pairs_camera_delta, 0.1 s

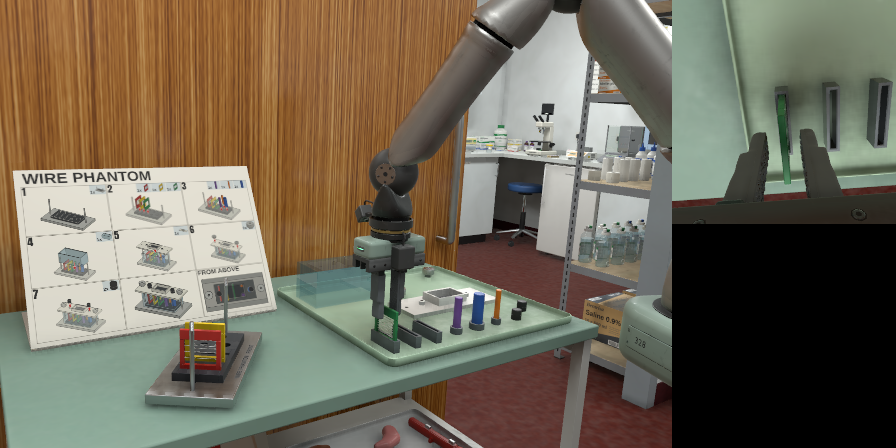R 82 139 943, -3 98 19, 85 -7 53, 24. Base. Camera 1242, 4 -98 -19

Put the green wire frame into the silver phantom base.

grip=-24 | base forward=+0 left=+0 turn_left=+0.0
